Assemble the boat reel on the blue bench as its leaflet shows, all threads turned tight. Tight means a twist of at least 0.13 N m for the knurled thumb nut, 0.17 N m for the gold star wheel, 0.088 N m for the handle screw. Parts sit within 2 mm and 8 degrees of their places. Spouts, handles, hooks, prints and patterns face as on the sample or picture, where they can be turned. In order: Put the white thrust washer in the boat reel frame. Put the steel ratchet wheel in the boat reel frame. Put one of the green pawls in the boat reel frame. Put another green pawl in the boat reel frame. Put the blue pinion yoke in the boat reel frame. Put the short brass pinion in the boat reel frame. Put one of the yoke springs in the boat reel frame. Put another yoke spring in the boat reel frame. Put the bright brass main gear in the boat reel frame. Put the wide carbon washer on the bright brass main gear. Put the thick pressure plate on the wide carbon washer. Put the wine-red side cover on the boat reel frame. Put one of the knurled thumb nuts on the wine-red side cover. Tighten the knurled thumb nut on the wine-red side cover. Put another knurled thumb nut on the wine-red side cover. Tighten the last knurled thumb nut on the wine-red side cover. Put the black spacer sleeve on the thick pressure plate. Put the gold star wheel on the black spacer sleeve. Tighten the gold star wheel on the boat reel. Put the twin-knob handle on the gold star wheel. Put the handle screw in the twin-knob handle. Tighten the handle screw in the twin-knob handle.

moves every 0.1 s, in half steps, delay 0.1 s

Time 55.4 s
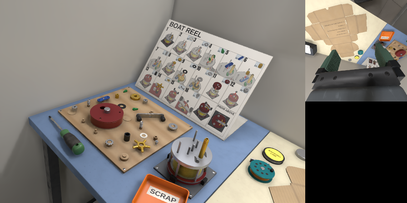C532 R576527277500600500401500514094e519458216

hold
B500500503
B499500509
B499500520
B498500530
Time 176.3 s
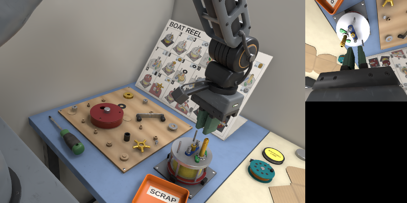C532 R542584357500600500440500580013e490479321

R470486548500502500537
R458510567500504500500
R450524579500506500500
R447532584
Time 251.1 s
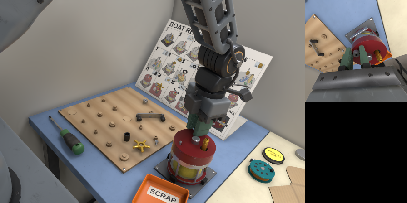C532 R539591361500600500543500410021e491481324

hold
hold
R500500500500508500500
R500500500500546500500
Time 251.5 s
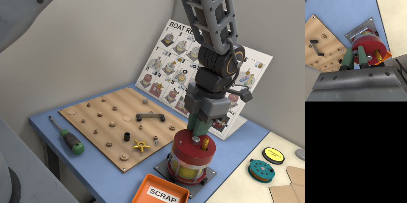C532 R539591361500600500542500409016e491481324

R500500500500588500500
R500500500500606500500
R500500500500610500500
R500500500500610500500
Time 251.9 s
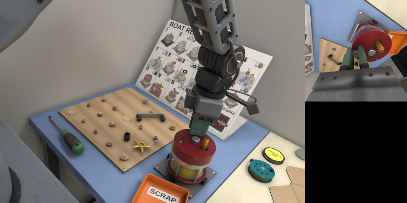C532 R539591361500600500479500402016e491481324

R500500500500610500500
R500500500500610500500
R500500500500610500500
R500500500500610500500
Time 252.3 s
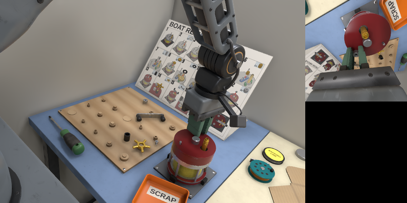C532 R539591361500600500413500450016e491481324

R500500500500610500500
R500500500500610500500
R500500500500610500500
R500500500500610502500
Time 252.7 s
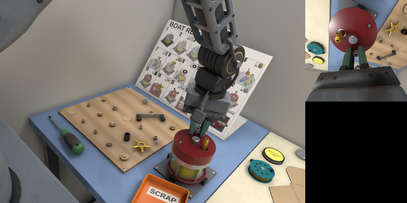C532 R539591361500600500405500531016e491481324

R500500500500610502500
R500500500500610502500
R500500500500610502500
R500500500500610502500
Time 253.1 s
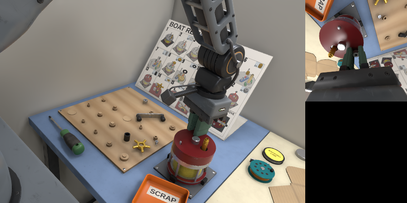C532 R539591361500600500459500591016e491481324

R500500500500610502500
R500500500500610502500
R500500500500610500500
R500500500500610500500
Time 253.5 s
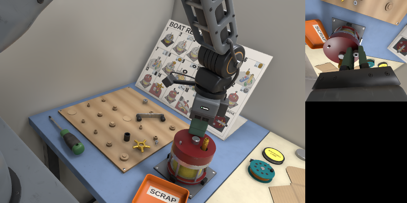C532 R539591361500600500540500592016e491481324

R500500500500612500500
R500500500500610500500
R500500500500610500500
R500500502500610500500
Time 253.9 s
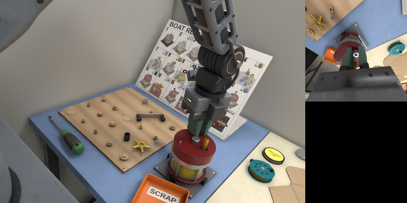C532 R539591361500600500591500541016e491481324

R500500502500610500500
R500500502500610500500
R500500502500602500500
R500500500500564500500
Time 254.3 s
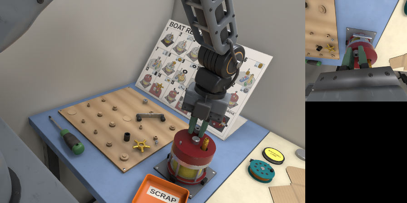C532 R539591361500600500587500451016e491481324

hold
R500500500500504500500
hold
hold
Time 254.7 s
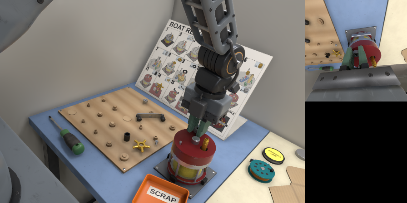C532 R539591361500600500577500436016e491481324

R500500502500498500510
R500500502500498500505
R500500502500500500500
hold
R500500500
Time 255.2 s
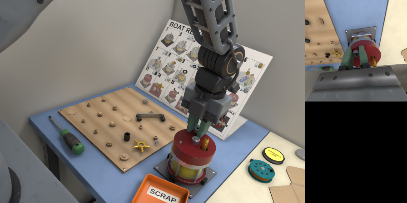C532 R539591361500600500577500436019e491481324

hold
R500500500500492500500
R500500500500454500500
R500500500500412500500
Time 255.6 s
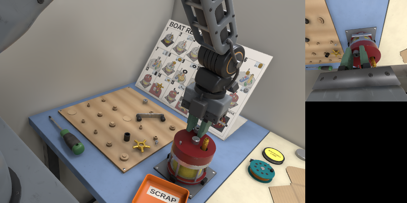C532 R539591361500600500581500441021e491481324

R500500500500394500500
R500500500500390500500
R500500500500390500500
R500498500500390500500
